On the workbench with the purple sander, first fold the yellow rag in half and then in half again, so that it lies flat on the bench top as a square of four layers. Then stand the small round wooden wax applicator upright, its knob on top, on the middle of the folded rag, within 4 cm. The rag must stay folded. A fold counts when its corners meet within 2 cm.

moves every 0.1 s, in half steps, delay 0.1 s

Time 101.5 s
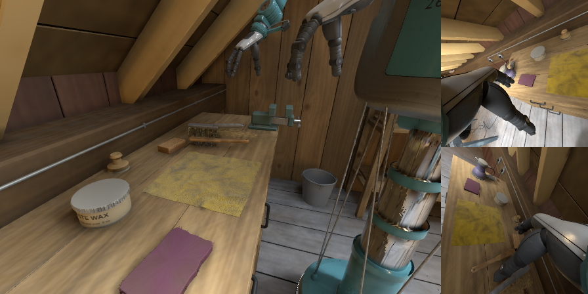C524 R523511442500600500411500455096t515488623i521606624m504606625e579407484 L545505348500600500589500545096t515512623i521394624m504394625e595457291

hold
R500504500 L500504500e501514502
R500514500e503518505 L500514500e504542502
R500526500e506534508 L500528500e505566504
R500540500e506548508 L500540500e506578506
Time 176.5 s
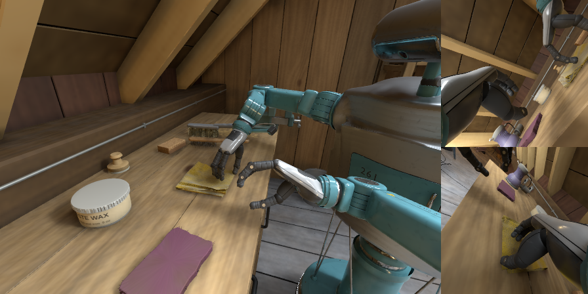C524 R506582386490599490430486430051t515514625i521580625m504580625e548537479 L514567340415552494551581470042t515482625i521425625m504425625e583546265

Rt498496500 L460510534512504468500
L458512538514504467500
L458512538514502467500e477482535
L458512538514502467500e479478536
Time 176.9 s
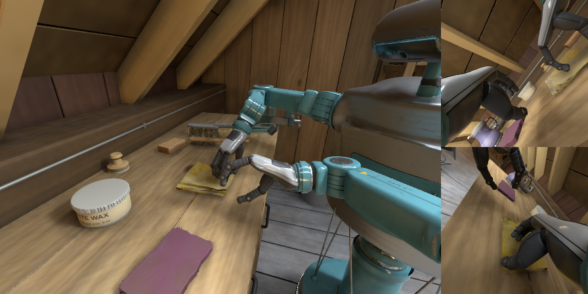C524 R506582386490599491430486430052t514513624i521580625m504580625e548537479 L506570348430571502569569476042t515482625i521425625m504425625e578543272

L456512539514504467500e480480538
L455512537514504467500e481484540
Rt500497500 L457512536514504467500
L460512534513502469500e482500541
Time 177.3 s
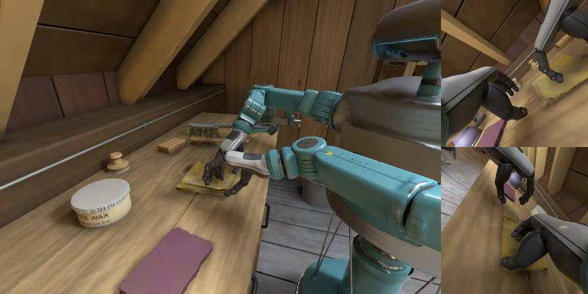C524 R506582386490599491430486430052t514513624i521580625m504580625e548536479 L497573357450586511584551480042t515482625i521425625m504425625e574539281

L465512531511502473500e485514539
L472522523508502480500
L480528516507502486500
Rt500498500 L490532510504500492500
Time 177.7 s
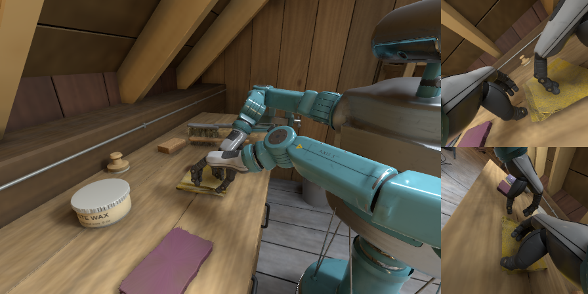C524 R506582386490599491430486430053t515513624i521580625m504580625e548537479 L492577363465592518591538482042t515482625i521425625m504425625e571542288

L497528502
L500516500500500500500
hold
Rt501498500
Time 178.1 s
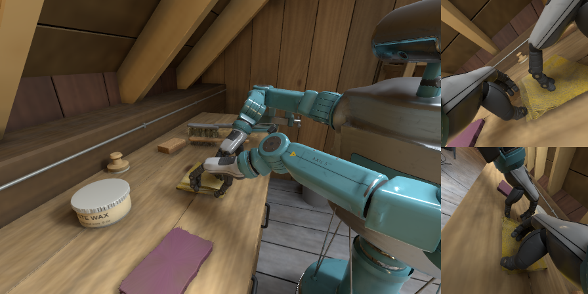C524 R506582386490599491430486430052t515513624i521580625m504580625e548537479 L492581363466592518591537482040t515481624i521425625m504425625e571544289

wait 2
R499506503
R500506507 Lt500502500
R500506507t501498501
R498506508t500498501
R498506508
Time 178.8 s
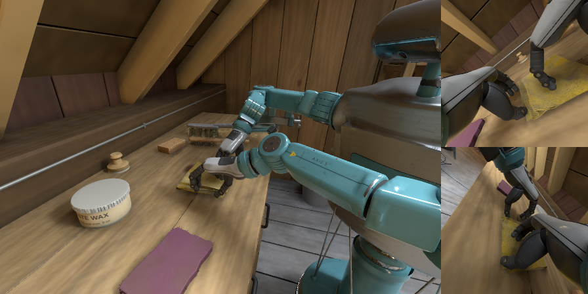C524 R506582387490599491430486430051t516514624i521580625m504580625e549537479 L492581363466592518591537482041t515481624i521425625m504425625e571544289

Rt499496500
R499506506
Rt498495500
R499506503t498495500 Lt500502500
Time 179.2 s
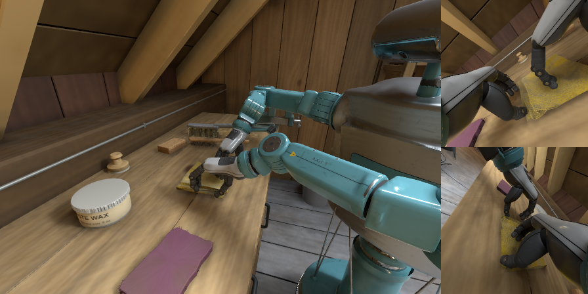C524 R506582388490599490430486430050t517515624i521580625m504580625e549538480 L492581363466592518591537482041t515481624i521425625m504425625e571544289

Rt498495500 Lt500503500
Rt498495500
R499502503t498495500 Lt500503501
R501496504t498495500 L499500498
R499478503 L501484494498500501500
R497460499499504498500t499499500 L505466489499500506500
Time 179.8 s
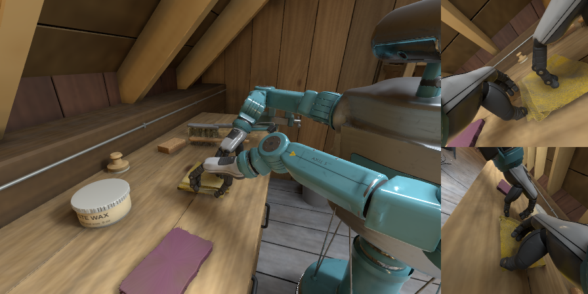C524 R506580389490599491430486430055t514510624i521580625m504580625e550538480 L491580363466592518591537482043t515483625i521425625m504425625e571543288

R492460498501514497500t501503500 L521462478494498516500t499500500
R486470500502522496500 L538472470487496528500t500498500e516494456
R482478502502528496500t501503500 L547480463484496537500e520504450
R482482502502530496500 L552484462484498540500e523514448
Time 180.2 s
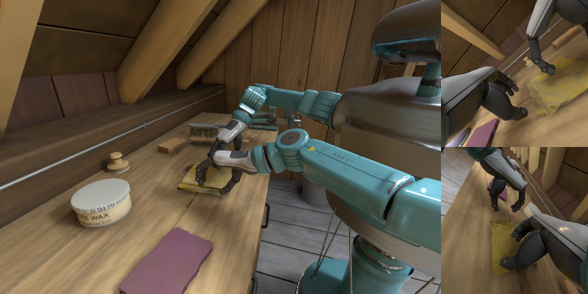C524 R504573389491599493420489441053t515512624i521580625m504580625e546534478 L498573356449585511583553481042t515482625i521425625m504425625e574542280

R482486502502532496500 L555486463485498539500e522520454
R481486503504532495500e475472478 L552486462485496539500e522520461
R481486503504532495500 L552488462484496540500e523520465
R482484502502530496500 L554488461484496540500e524520467
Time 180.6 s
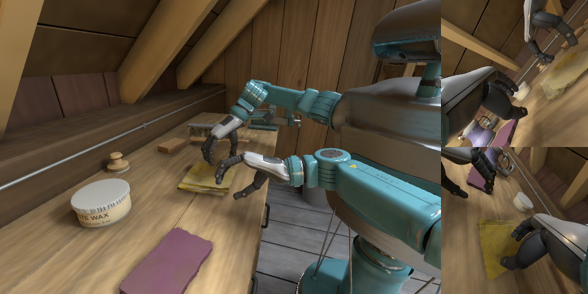C524 R500570390494600496408493461052t515513624i521580625m504580625e541529473 L508569348426567501565572475042t515482625i521425625m504425625e579546271

R483488504502530496500 L550490464484496537500e522520468
R483488504502528496500 L544490465485496534500e521518474
R487488502503522498500 L538492470487496531500e517512479
R491490501503518498500 L529494478490498524500
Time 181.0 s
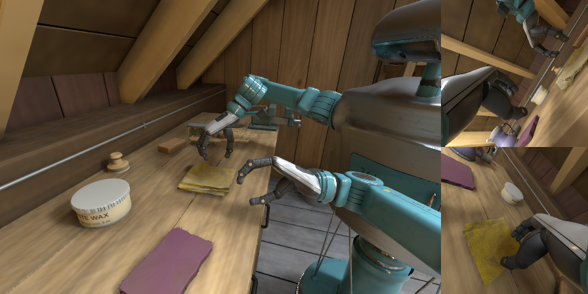C524 R497567390496600499402496480052t515513624i521580625m504580625e537525468 L518565340411545493545584468041t515482625i521425625m504425625e584550265

R496496501 L515498490
L505500497
hold
R500502500500500500500
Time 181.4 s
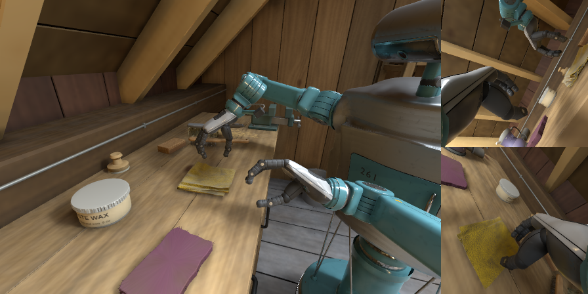C524 R496567391497600500401497484052t515513624i521580625m504580625e536524467 L520565339409540491540585466041t515482625i521425625m504425625e585550263

hold
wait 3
R498502501
hold
hold
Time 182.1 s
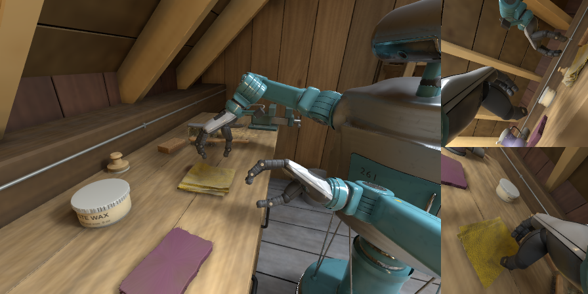C524 R496567391497600500401497485052t515513624i521580625m504580625e536524467 L520565339409540491541585466041t515482625i521425625m504425625e585550263

hold
R497502499500492500500t500495500i500506500m500506500
R492504498500482500500t500489500i500512500m500511500
R487506499500474500500m500510500
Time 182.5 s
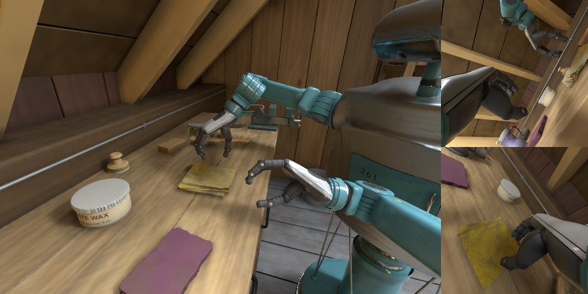C524 R495568391497600500402497478063t515508625i521586625m504586625e537525468 L520565339409540491541585466041t515482625i521425625m504425625e585550263

R486506497500470500500
R483508497500466500500
R482508495502462499500
R482508498502462499500
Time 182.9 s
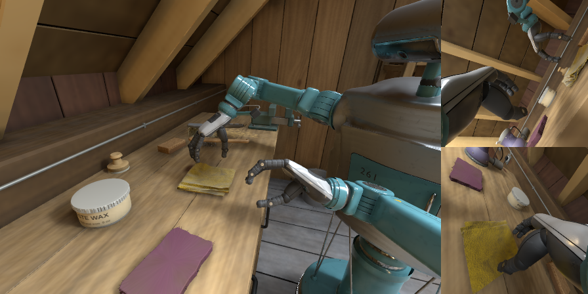C524 R492569390498600500411498455074t515502624i521592625m504592625e538528470 L520565339409540491541585466041t515482625i521425625m504425625e585550263

R482508498501464497500
R483510497501464497500
R482510495500462500500
R483508497500462500500
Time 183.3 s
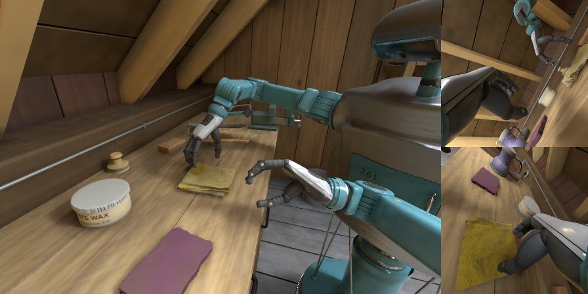C524 R488571389499600500426499432075t515502624i521592625m504592625e539529471 L520565339409540491541585466041t515482625i521425625m504425625e585550263

R482508498500462500500
R482508498500462500500e489494491
R483510497502462499500e487490487
R483508497502464499500
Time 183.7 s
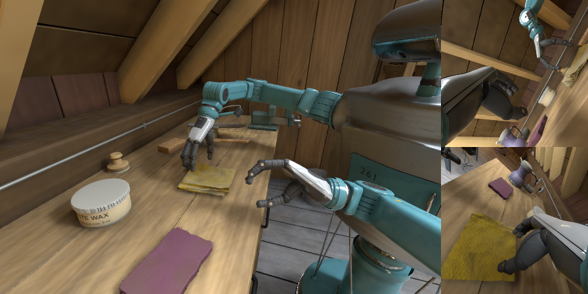C524 R484573389500600500448500414075t515502624i521592625m504592625e537528469 L520565339409540491541585466041t515482625i521425625m504425625e585550263

R481510496500464500500
R483508497500466500500
R486508497501468502500
R489516498501478502500
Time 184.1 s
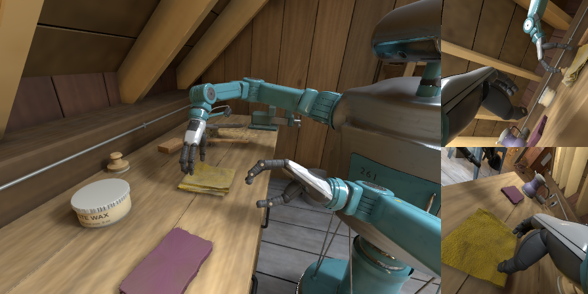C524 R481575388500600500471500404075t515502624i521592625m504592625e533528465 L520565339409540491541585466041t515482625i521425625m504425625e585550263

R493526500500486500500
R496524501
R496518501
R496514501
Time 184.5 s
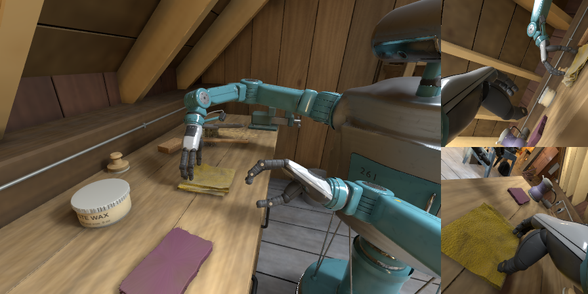C524 R479579388500600500477500403075t515502624i521592625m504592625e531530463 L520565339409540491541585466041t515482625i521425625m504425625e585550263

R494514502
R491512501500502500500
R488508501502504499500
R486504500502504499500
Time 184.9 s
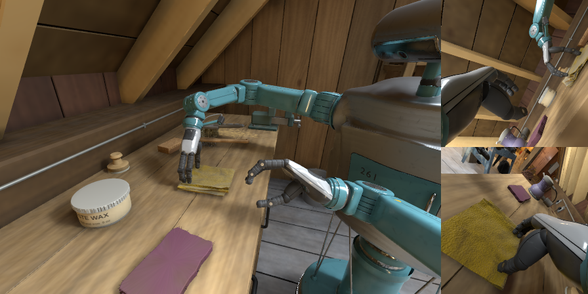C524 R477582388500600500476500403075t515502624i521592625m504592625e531530462 L520565339409540491541585466041t515482625i521425625m504425625e585550263

R487502502500504500500
R491500501
hold
hold
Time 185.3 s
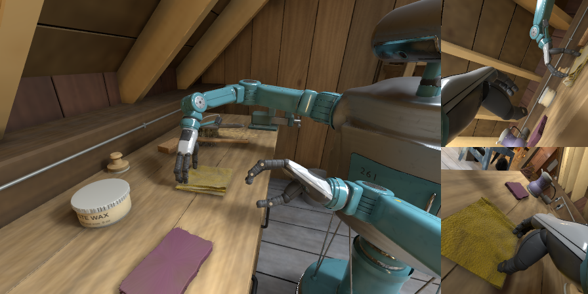C524 R475582388500600500474500403075t515502624i521592625m504592625e530530461 L520565339409540491541585466041t515482625i521425625m504425625e585550263

hold
hold
hold
R500498500
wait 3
R499500498500504500500
R499500498500506500500
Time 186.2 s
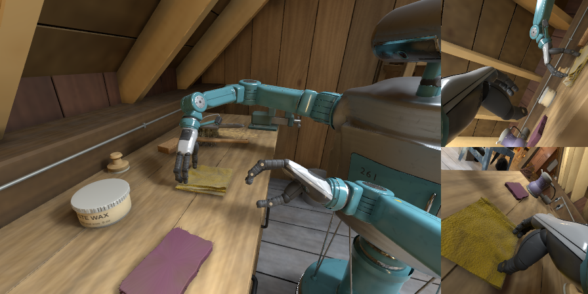C524 R475582388500600500474500403075t515502624i521592625m504592625e530530461 L520565339409540491541585466041t515482625i521425625m504425625e585550263

R497500499500506500500
R497500499500506500500
R497500499500506500500
hold
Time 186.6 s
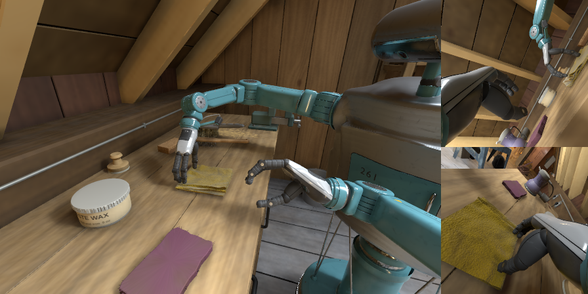C524 R475582388500600500469500405075t515502624i521592625m504592625e530530462 L520565339409540491541585466041t515482625i521425625m504425625e585550263

R500500500500502500500
hold
hold
R500490500t500503500i500496500m500497500
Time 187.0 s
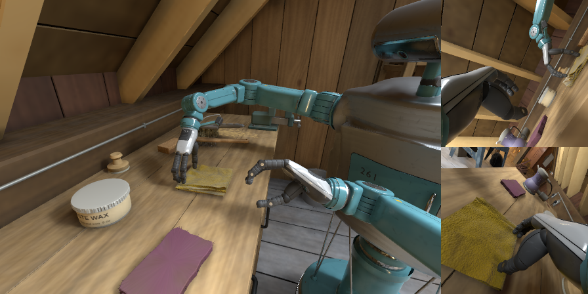C524 R475582388500600500468500405075t515502624i521592625m504592625e530530462 L520565339409540491541585466041t515482625i521425625m504425625e585550263

R502478499t500508500i500491500m500492500
R506468494t500512500i500487500m500488500
R514468488503498501500t500511500i500487500m500488500e502482499
R526478478504496499500t500511500i500488500m500488500e499482496
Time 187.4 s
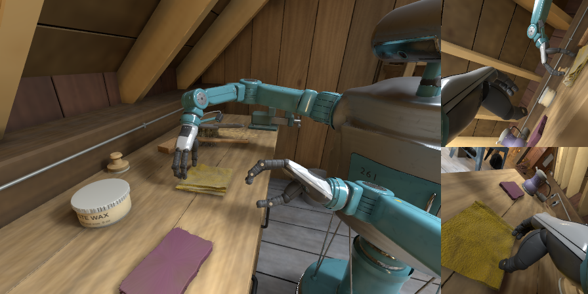C524 R476577387500600501468501405055t515511624i521581625m504582625e530528462 L520565339409540491541585466041t515482625i521425625m504425625e585550263

R536492468504496499500t500510500i500495500m500489500e498486494
R540500463503496498500t500509500i500495500m500495500
R543500464503494498500t500503500m500497500
R543502464504494499500i500499500
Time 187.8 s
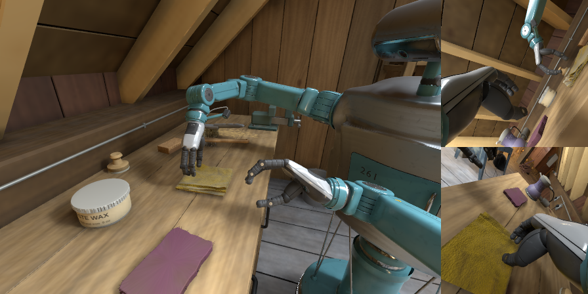C524 R483575381501600504471504404034t515522625i521571625m504571625e530526460 L520565339409540491541585466041t515482625i521425625m504425625e585550264

R540500463504494499500t501513497i500492498m500494498
R541498465503496498500t500502500i500499500m500499500
R541500465503496498500t501508498i500495499m500498499
R536500468504496499500t500495501i500503501m500502501
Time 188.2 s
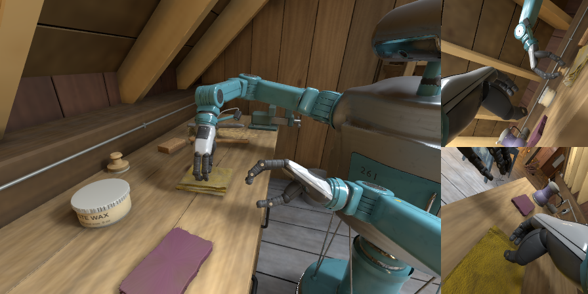C524 R493575373502600507475507403024t515528624i521567625m504568625e528524457 L520565339409540491541585466041t515482625i521425625m504425625e585550263

R529500475503496498500e492486484
R517500486
Rm500501500
hold
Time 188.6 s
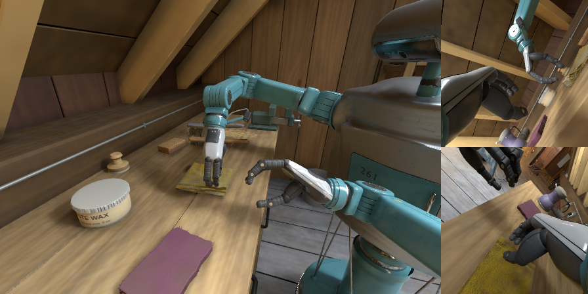C524 R498575369502600509477509403029t515525624i521569625m504569625e527522454 L520565339409540491541585466041t515482625i521425625m504425625e585550263

hold
R501510494503498501500t500504500i500495500m500496500
R503520491504496499500t500510498i500494499m500497499
R503526491504498499500t500502500i500499500m500499500
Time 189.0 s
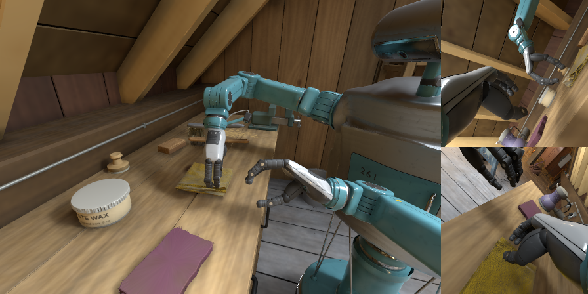C524 R498577367502599511479511403023t515528624i521565625m504567625e526522453 L520565339409540491541585466041t515482625i521425625m504425625e585550263

R502528496504498499500t500505499i500496499m500498500
R502528499t501516495i499489497m500494498
R502524499500500500500t500499500i500500501m500499500
R500516500t501507498i500496499m500497499
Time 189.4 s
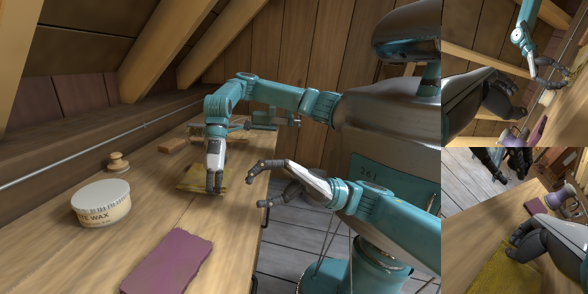C524 R498583367503599512479513403007t516539621i520559624m504563624e525524452 L520565339409540491541585466041t515482625i521425625m504425625e585550263

Rt499490503i501506502m500502502
Ri501506501
Ri500507502
R500502500i500506502m500502501
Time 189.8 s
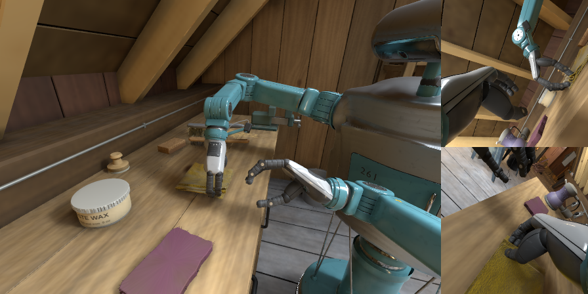C524 R498583367502599512479512403018t515530624i521562625m504564625e525524452 L520565339409540491541585466041t515482625i521425625m504425625e585550263

Ri500506501m500502501
Rm500502501
R500502500t500499500i501507501m500504501
R501496497
R499494496i501506501
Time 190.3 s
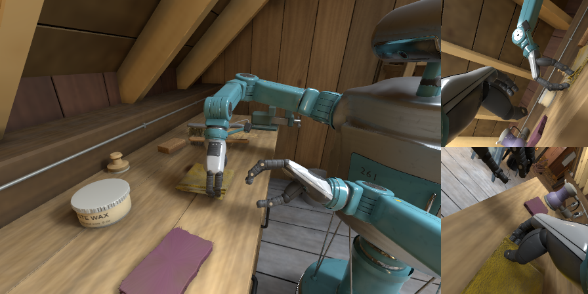C524 R498583367502599512479512403022t515528624i521566625m504566626e525524452 L520565339409540491541585466041t515482625i521425625m504425625e585550263

Rm500501500
R499500498i500499500m500499499
R499502498i499496499m500498499
R499506498
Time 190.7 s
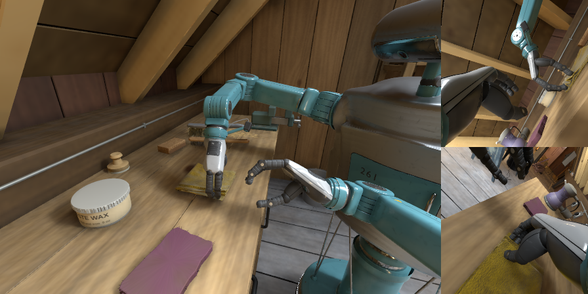C524 R498582366502599512479512403025t515528624i522569626m504567626e524524451 L520565339409540491541585466041t515482625i521425625m504425625e585550263

R500508500
Ri500499500
hold
hold
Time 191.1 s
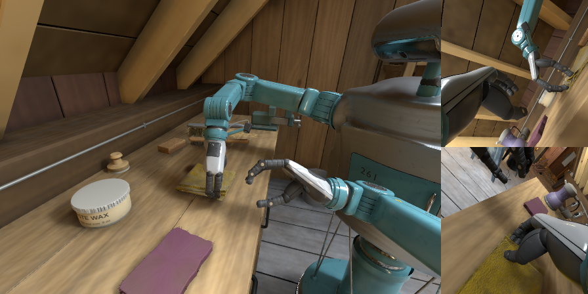C524 R498583366502599512479512403023t515528624i521566625m504566625e524524451 L520565339409540491541585466041t515482625i521425625m504425625e585550263

R501498502
R501492502
R498492497
R497494492
R497500492
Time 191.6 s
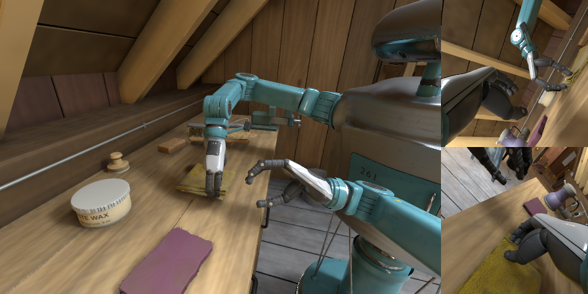C524 R498582365502599512479513403023t515528624i521566625m504566625e524524450 L520565339409540491541585466041t515482625i521425625m504425625e585550263

R497506492
R497508495
R499510498e500496500
hold
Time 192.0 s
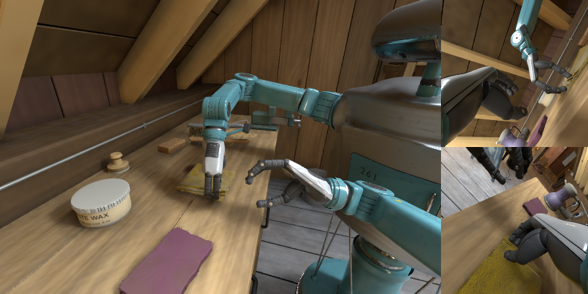C524 R497583364502599512479512403023t515528624i521566625m504566625e524523449 L520565339409540491541585466041t515482625i521425625m504425625e585551263

hold
hold
hold
R499504498t500502500i500499500m500498500
R499504496t501506499i500497500
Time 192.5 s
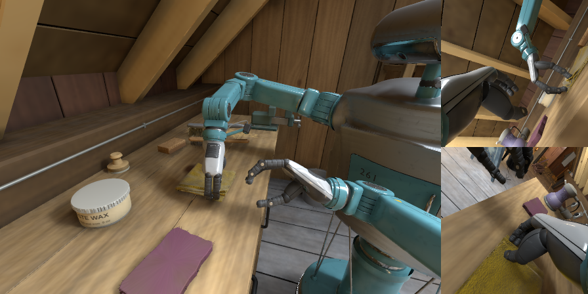C524 R497583364502599512479512403022t515528624i521565625m504566625e524523449 L520565339409540491541585466041t515482625i521425625m504425625e585551263

Rt502518495i500490497m500495498
Rt503527489i499484494m500491496
Rt502520492i499488495m500493497
Rt501507498i500495499m500497500
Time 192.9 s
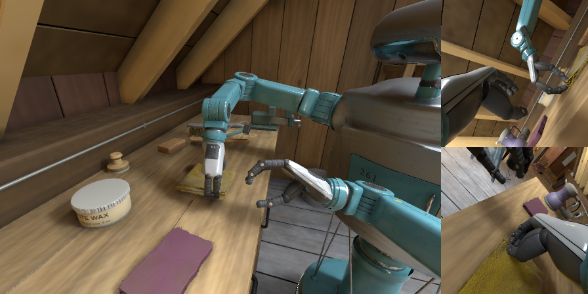C524 R497583364502599512479512403000t516544620i520556622m504558622e523523449 L520565339409540491541585466041t515482625i521425625m504425625e585551263

Rt501502500i500498500m500501502
Rt500499501i500499501
Rt500497501
Rt500496502i500500501m500501501
Rt500496502i501501501
Rt500496502i501502501
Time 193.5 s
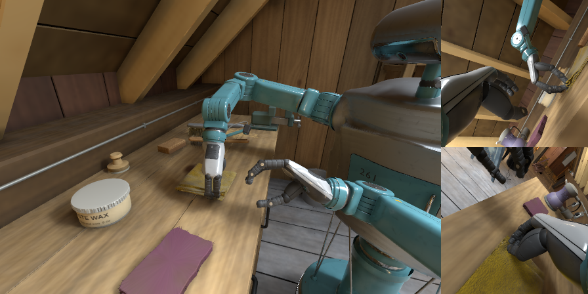C524 R497583364502599512479512403003t516540623i521557624m504559624e523523449 L520565339409540491541585466041t515482625i521425625m504425625e585551263

hold
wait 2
R500496500t500499500
R500490500
R499486498
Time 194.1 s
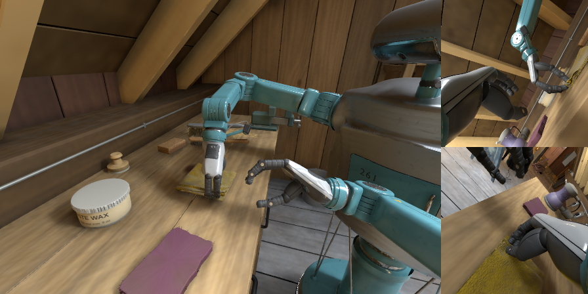C524 R497583364502599512479513403006t516537624i521558625m504559625e523523449 L520565339409540491541585466041t515482625i521425625m504425625e585551263

R499488498
R498492497t500495501i500503501m500503501
R495496496t500494501i500505501m500505501
R498498497i500504500
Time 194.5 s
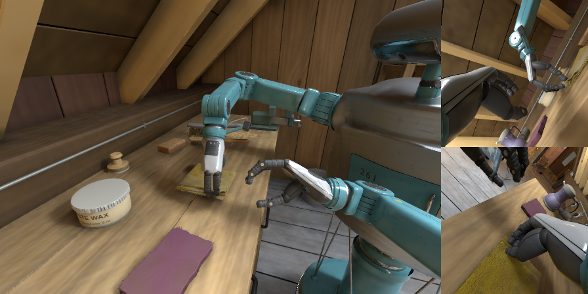C524 R497580363502599512479512403011t515534624i521560626m504560625e523522448 L520565339409540491541585466041t515482625i521425625m504425625e585551263

Rm500502500
hold
hold
R498476501t500498500i500502500m500502500
